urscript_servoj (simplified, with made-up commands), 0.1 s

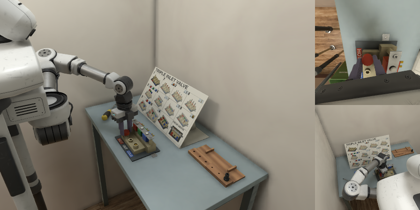R joints -86 112 83 140 70 78 -156, 534 62 53, -1 -1 -100, 98 22 -1, 31. Torso joints 545. Base. Camera 208 -750 646, 46 75 -47, 86 -51 1
servoj([-1.4970, 1.9502, 1.4531, 2.4468, 1.2232, 1.3529, -2.7268])
rq_move(183)
set_torso([0.545])
set_base([0.000, 0.000, 0.0000])

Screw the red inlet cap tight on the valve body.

servoj([-1.4881, 1.8710, 1.4260, 2.4505, 1.2603, 1.4268, -2.2396])
rq_move(196)
set_base([0.000, 0.000, -0.0001])
